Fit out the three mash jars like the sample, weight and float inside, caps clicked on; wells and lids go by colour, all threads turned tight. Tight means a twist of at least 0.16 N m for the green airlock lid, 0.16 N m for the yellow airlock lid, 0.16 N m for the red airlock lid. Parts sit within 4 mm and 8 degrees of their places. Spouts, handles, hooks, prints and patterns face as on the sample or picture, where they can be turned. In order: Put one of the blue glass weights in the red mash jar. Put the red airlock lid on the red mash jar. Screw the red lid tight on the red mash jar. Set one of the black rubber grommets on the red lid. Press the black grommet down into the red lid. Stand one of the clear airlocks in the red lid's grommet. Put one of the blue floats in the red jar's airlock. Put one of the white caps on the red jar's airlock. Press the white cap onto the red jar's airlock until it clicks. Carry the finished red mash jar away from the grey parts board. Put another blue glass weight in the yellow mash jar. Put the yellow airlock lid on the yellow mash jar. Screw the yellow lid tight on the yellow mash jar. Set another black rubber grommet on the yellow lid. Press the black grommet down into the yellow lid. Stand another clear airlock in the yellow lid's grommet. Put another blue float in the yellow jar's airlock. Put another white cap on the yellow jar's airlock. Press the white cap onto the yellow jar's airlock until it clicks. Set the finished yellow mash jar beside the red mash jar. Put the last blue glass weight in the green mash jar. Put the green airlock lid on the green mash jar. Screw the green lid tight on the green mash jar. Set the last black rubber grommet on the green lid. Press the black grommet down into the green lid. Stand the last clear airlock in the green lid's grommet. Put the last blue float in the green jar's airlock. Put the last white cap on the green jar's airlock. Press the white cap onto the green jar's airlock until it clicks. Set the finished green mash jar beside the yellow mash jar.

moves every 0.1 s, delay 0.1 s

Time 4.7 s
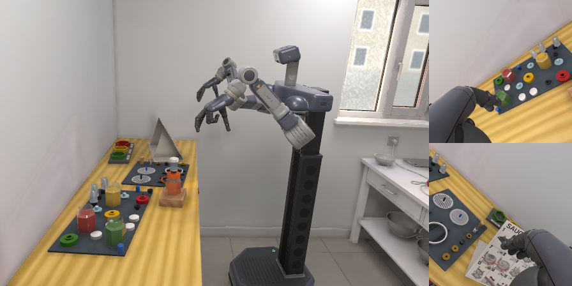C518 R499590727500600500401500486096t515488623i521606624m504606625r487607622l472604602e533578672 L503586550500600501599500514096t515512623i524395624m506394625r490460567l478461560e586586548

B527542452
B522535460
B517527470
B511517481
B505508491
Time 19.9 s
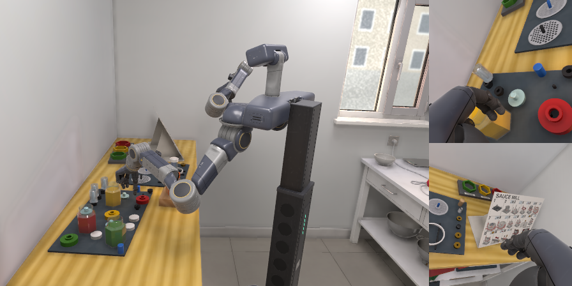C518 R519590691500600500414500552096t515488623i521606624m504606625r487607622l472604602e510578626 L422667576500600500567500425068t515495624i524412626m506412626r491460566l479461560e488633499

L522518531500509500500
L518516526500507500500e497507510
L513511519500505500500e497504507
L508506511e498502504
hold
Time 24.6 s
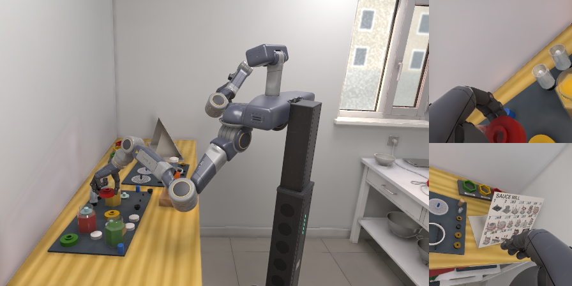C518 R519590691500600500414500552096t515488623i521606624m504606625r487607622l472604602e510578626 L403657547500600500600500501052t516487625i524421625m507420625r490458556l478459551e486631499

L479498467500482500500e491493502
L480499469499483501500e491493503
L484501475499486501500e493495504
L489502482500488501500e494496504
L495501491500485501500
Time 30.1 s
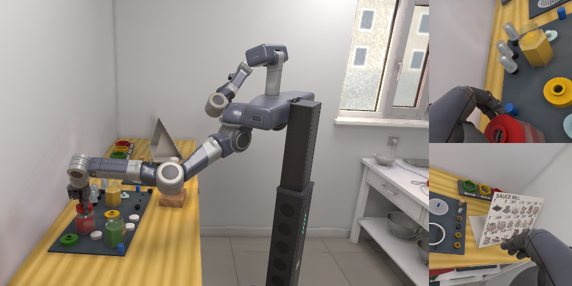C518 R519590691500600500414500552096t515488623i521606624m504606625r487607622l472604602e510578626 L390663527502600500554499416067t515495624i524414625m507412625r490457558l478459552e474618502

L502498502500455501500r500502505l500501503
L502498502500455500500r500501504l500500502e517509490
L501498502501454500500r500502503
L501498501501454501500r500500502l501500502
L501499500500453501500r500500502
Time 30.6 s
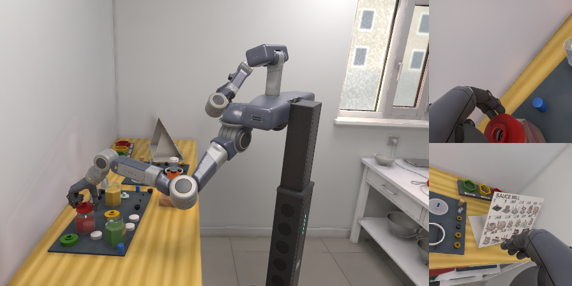C518 R519590691500600500414500552096t515488623i521606624m504606625r487607622l472604602e510578626 L390663527501600501599499485068t515495624i524412625m507412625r490460564l478460557e487627495

L501499500500452500500l500500502
L501499501500452500500l500500502e477497521
L501499501500452500500
L501499500499452500500
L502499499499452499500e469489535
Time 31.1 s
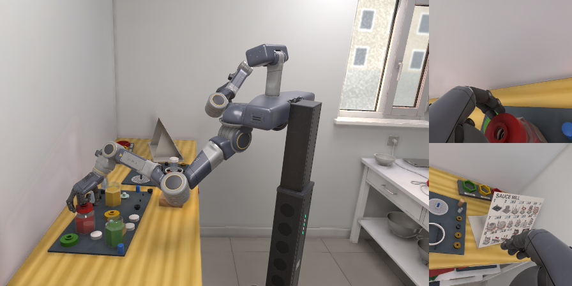C518 R519590691500600500414500552096t515488623i521606624m504606625r487607622l472604602e510578626 L390663527499600502575499567068t515494624i524412625m507412625r490460566l479461559e479628504

L502498500500452499500
L502498501500459500500
L502499501500471500500
L502499500500483500500
hold
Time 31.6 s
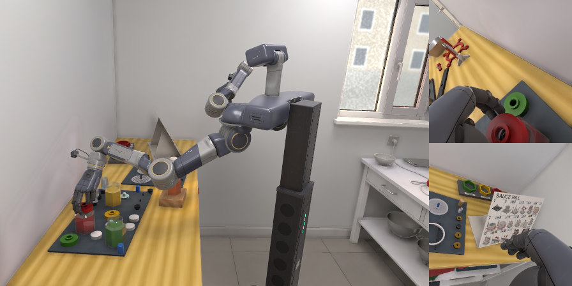C518 R518590691500600500414500551096t515488623i521606624m504606625r487607622l472604602e510578626 L390663527498600501513499599068t515494624i524412625m507412625r490460566l479461559e466623520

hold
hold
Lt500498500i500503500m500502500
Lt500494500i500506500m500505500
Lm500505500
Lt500495500i500505500m500505500
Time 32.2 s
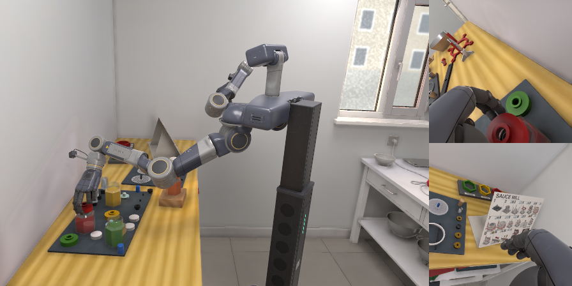C518 R519590691500600500414500552096t515488623i521606624m504606625r487607622l472604602e510578626 L390663527499600501511499599063t515492624i524415625m507414625r490460566l479461559e465622522

Lt500496500i499500500m500505500
Lt500496500m500505500
Lt501494500i500504500m500503499
Lt501483498i500510499m500508498r500500497l500500498
Lt502473495i499515499m499513497
L502501501500503500500t502472494i499515498m499514496r500500497l501500497
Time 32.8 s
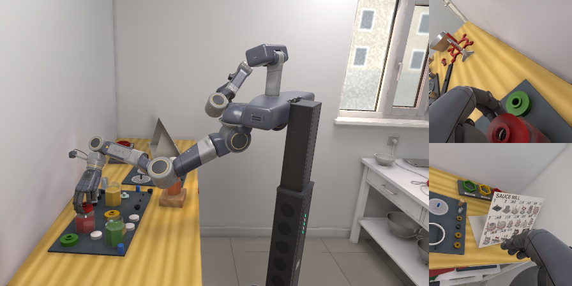C518 R519590691500600500414500552096t515488623i521606624m504606625r487607622l472604602e510578626 L390663527499600501511499599053t515486624i524418625m507419625r490460565l478461558e465622522

L502503501500508500500t502471493i499517498m499516496r500500497
L502503500500515500500t502471494r500500497l501499498e507504487
L501503500500521500500m500515497r500500497l500499498
L501503500500532499500r500500497l500500498
L501504501500544499500i498516498l500500498e525513467
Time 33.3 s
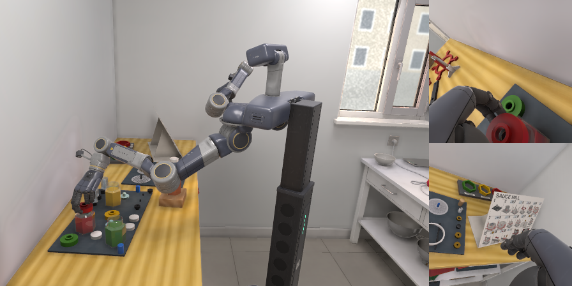C518 R519590691500600500414500551096t515488623i521606624m504606625r487607622l472604602e510578626 L390663527498600501536500593052t514486624i524418625m506420625r490460560l479460555e468624517

L502504501500551499500r500499497l500499498e531511463
L503504501500554499500e532509466
L503504501500553499500e529506472
L503505501500552500500r499499499l500499499e523502478
L502505501501550500500
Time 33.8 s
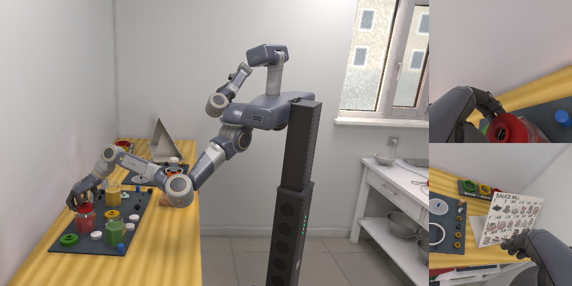C518 R519590691500600500414500552096t515488623i521606624m504606625r487607622l472604602e510578626 L390663527500600501597499526052t514486624i523418625m506420625r490459557l479459552e483628500

L502505501501548499500
L503505501500547499500r500498499l500500499e498490494
L503505500500546500500e490488500
L502505500500545499500e483487508
L502506500500544499500
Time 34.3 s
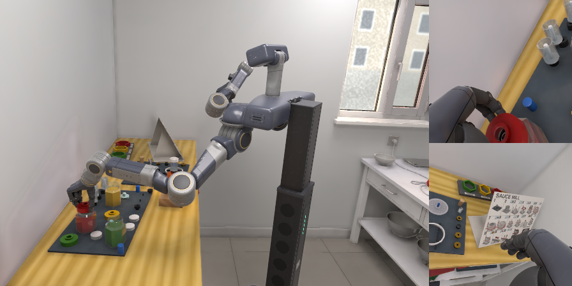C518 R519590691500600500414500552096t515488623i521606624m504606625r487607622l472604602e510578626 L390663527501600500582500443052t514486624i523418625m506420625r490457556l478458551e485624495

L503506499500545499500
L503506500500541499500
L503506500500532499500
L503505500500521499500
L503505500500510499500
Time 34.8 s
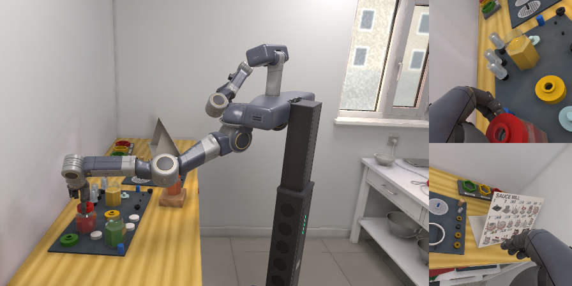C518 R519590691500600500414500552096t515488623i521606624m504606625r487607622l472604602e510578626 L389664527501600500527500404052t514486624i523418625m506420625r490457556l478458551e469613506

hold
hold
L503503499t502478496i499512499m500511498
L503501499t501492500i500504500m500504500
L503500500t500501500i500499500m500499500
L503500500499499500500t500502500i500498500m500498500
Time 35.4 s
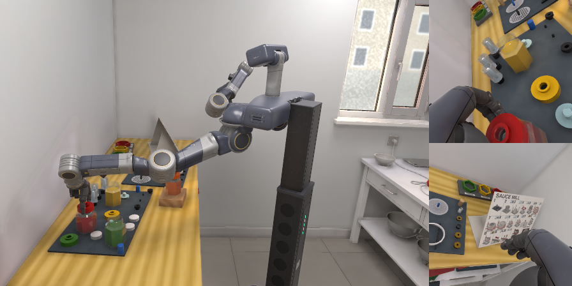C518 R519590691500600500414500552096t515488623i521606624m504606625r487607622l472604602e510578626 L389663527501600500522500402053t514486624i523418625m506419625r490457556l478458551e466611509

L503500499500491500500t500503500i500497500m500497500
L503499499500481500500t500504500i500496500m500496500
L502499500500470500500t500507500i500494500m500494500r500502504l501502504e528519473
L502498501500462501500t501505500i500497500r500501503l500501503
L502498501500457501500t501502500i501500500m500499500r500502506l501502505
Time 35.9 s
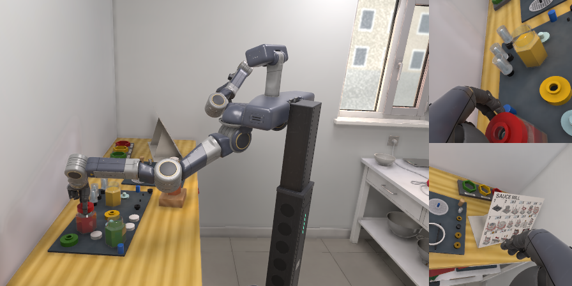C518 R519590691500600500414500552096t515488623i521606624m504606625r487607622l472604602e510578626 L390664527502600500547499412065t514492624i524412625m506414625r490457557l478459552e474617501

L502498502500455501500i500501500r500501504l500501503
L502499502501455500500i500501500r500500504l500500503e518522498
L501499502501455500500r500500502l500500503e510526510
L501499500500454500500r500500502l501500502
L501498500500453500500r500500502
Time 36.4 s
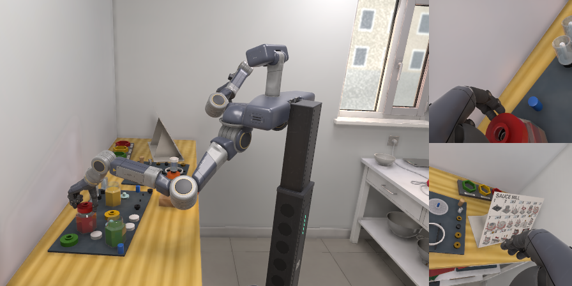C518 R519590691500600500414500552096t515488623i521606624m504606625r487607622l472604602e510578626 L390664527501600501597499474067t515494624i524412625m506412625r490459563l478460558e487629496

L501498500500452500500r500500502l501500501
L501499501499452500500r500501501
L501499501499452500500r500501501e474495525
L501499500499452500500
L502499500499452500500e469485530
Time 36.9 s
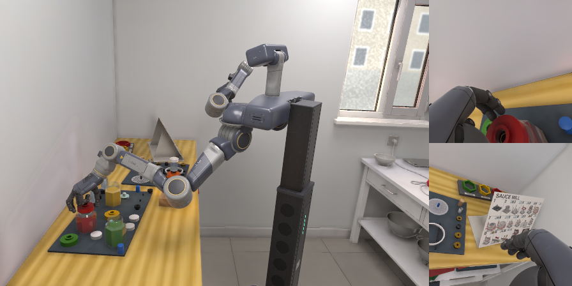C518 R519590691500600500414500552096t515488623i521606624m504606625r487607622l472604602e510578626 L390663527499600502581499558067t515494624i524412625m506412625r490460566l479461559e480631505

L502499501500452499500
L502498500500458499500
L502499501500469500500
L502499501499482500500
hold
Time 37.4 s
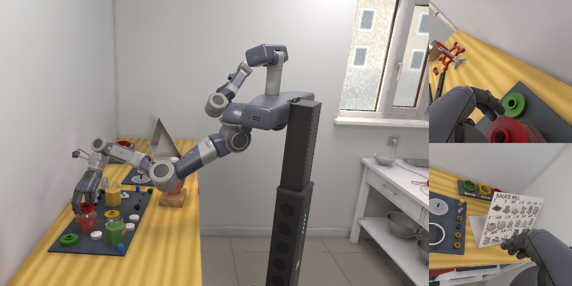C518 R518590691500600500414500551096t515488623i521606624m504606625r487607622l472604602e510578626 L390664527499600501517499599067t515494624i524412625m506412625r490460566l479461559e466624521

L502499500500499500500
hold
Lt500499500i500501500m501501500
Lt500495500i500505500m501505500
Li500505500m500505500
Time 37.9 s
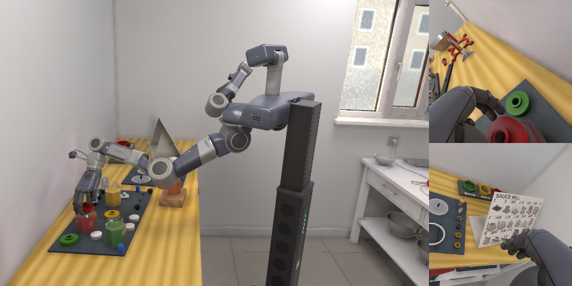C518 R519590691500600500414500552096t515488623i521606624m504606625r487607622l472604602e510578626 L390663527499600501510500599067t515494624i524412625m506413625r490460566l479461559e465624523

Lt500495500i500505500m500505500
Lt500501500i500505500m500505500
Li500505500m500505500
Li500505500m500502500
Lt500494500i500502500m500503499
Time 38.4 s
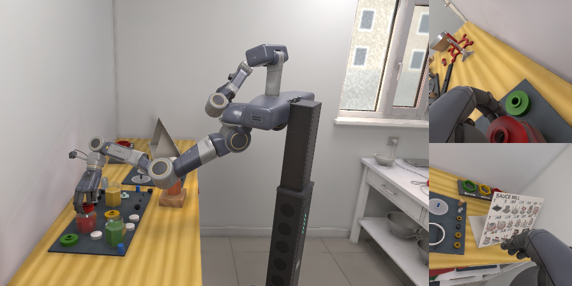C518 R519590691500600500414500552096t515488623i521606624m504606625r487607622l472604602e510578626 L390664527499600501511500599057t515492624i524420625m506420626r490460566l479461559e465624523

Lt501482498i499506499m500507498r500500497l500500498
Lt502471496i499512498m499512497
Lt502470495i499514498m499513497r500500497l501500497
L502500500500503500500t502470494i499516497m500516496r500500497e500498497
L502502500500508500500r500500497l501500498
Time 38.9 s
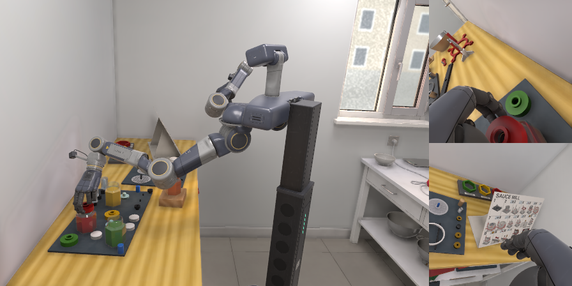C518 R519590691500600500414500552096t515488623i521606624m504606625r487607622l472604602e510578626 L390664527499600501511500599053t515489624i524421625m506421625r490460563l479461557e465624523

L502503500500514500500r500500497l500500498
L501503500500519500500r500500497l500500498
L501503499500530500500
L501503500500543499500i498515498r500499497l500499498e526513466
L501504500500551499500
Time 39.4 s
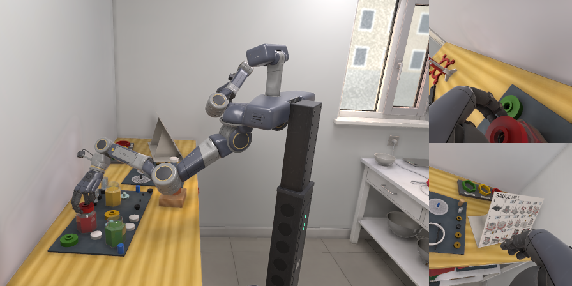C518 R519590691500600500414500552096t515488623i521606624m504606625r487607622l472604602e510578626 L390664527499600501542500591053t515489624i524422625m507422625r490460559l479460554e471627515

L502504500501553499500e532510466
L502504499501553499500t502469494r499499499l500499499e529505471
L502504499500552500500e523501477
L502504499500550500500e516498483
L502505499500548500500r500498499l500499499e507495489
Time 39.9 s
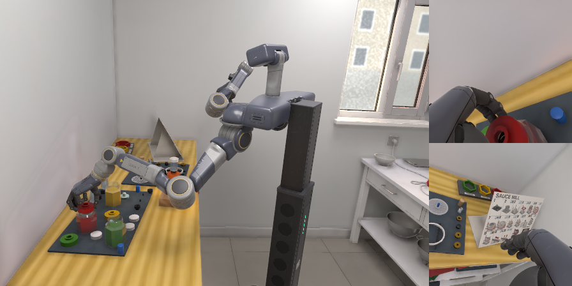C518 R519590691500600500414500552096t515488623i521606624m504606625r487607622l472604602e510578626 L390664527500600501598499518053t516489624i524422625m507422625r490459557l478459552e485630499

L502505499500547499500e499490494
L502505499500546499500e490487499
L501505498500546499500e482486507
L501505498500546499500e474483515
L501505498500545499500e467478523
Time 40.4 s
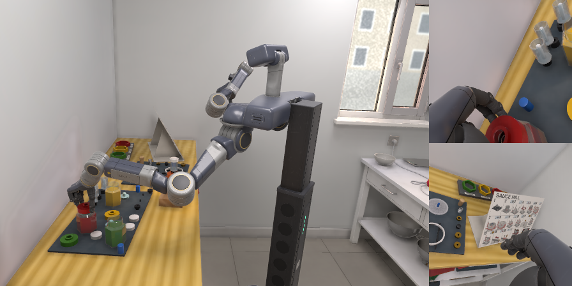C518 R519590691500600500414500552096t515488623i521606624m504606625r487607622l472604602e510578626 L390664527501600500577499437052t516489624i524422625m507422625r490457556l478458551e483624496

L501505499500540499500e466475528
L502505500500532499500
L502505500500521500500
L502505500500510500500t499469494m500514497
hold
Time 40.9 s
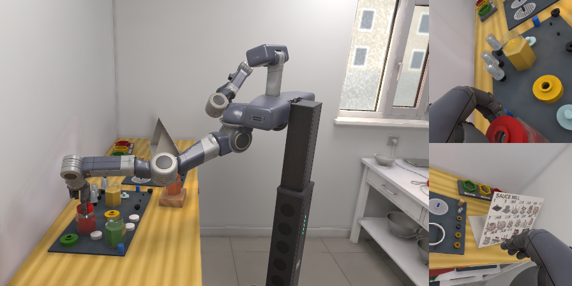C518 R519590691500600500414500551096t515488623i521606624m504606625r487607622l472604602e510578626 L390664527501600500525500403052t517489624i524422625m506423625r490457556l478458551e468612508

hold
hold
L502503500t499484499i499508499m500507499
L502501500t501500500i500500501m500501500
L502500500t501501500i500498500m500499500
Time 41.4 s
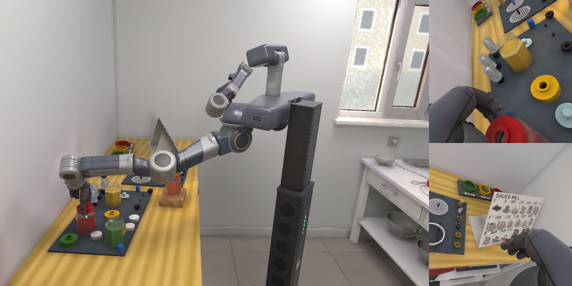C518 R519590691500600500414500552096t515488623i521606624m504606625r487607622l472604602e510578626 L390664527501600500522500403053t516490624i524422625m507422625r490457556l478458551e467612509

L503498499t501502500i500497500m500497500
L503492500t500503500i500497500m500496500
L503485500t500506500i500493500m500492500r500501502l500501501
L502481500t499503500r500503503l501503503
L502483501t499500500r500501505l501503504
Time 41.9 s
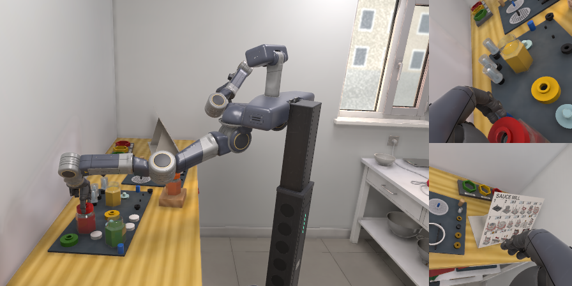C518 R518590691500600500414500551096t515488623i521606624m504606625r487607622l472604602e510578626 L390661527501600500522500402064t516495624i524416626m507416625r490457556l478458551e467611508

L502490502r500501504l501501505
Ll500500504
Lr500500502l501501503
Lr500500502l500500502
L503499501t499495500i500504500m500504500r500500504l500500502
